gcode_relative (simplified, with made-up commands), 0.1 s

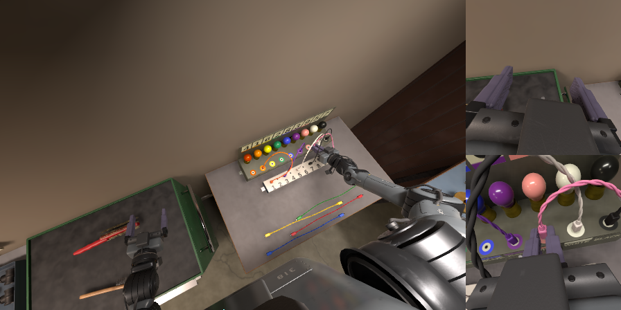R 368 -624 126, 83 -4 -56, -4 -100 0, 13. L 351 247 365, 91 -12 -40, -21 -96 -18, 94. Base. Head -25 68. Camera 211 -24 1003, 33 -15 -93, -42 -91 0

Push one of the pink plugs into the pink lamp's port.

T1 G91 G1 X3.2 Y0.1 Z-3.1 A0.0 B-0.7 C0.7 S0.0
